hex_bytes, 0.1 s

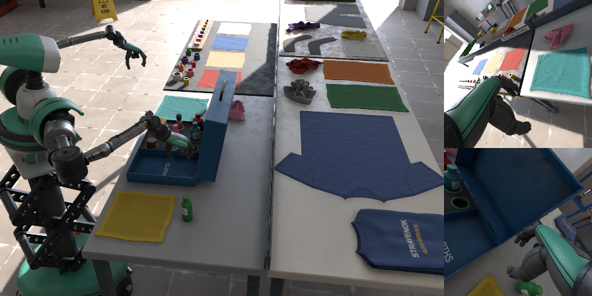R -170 1014 1355, -1 100 0, 93 1 36, 52, tips 15 14 124, 24 80 125, 6 81 125, -10 41 66, -22 39 59. L -459 961 2101, 0 100 0, -86 0 -52, 66, tips 15 -6 125, 23 -88 126, 6 -87 126, -10 -40 66, -22 -39 59. Base. Camera 2002, 0 58 81, 100 0 0

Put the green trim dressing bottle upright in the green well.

7027C87F27FB81185875D8008008008008008008008008008008008008008008008008008008008008004E7800800800800800800800800800800800800800800800800800800
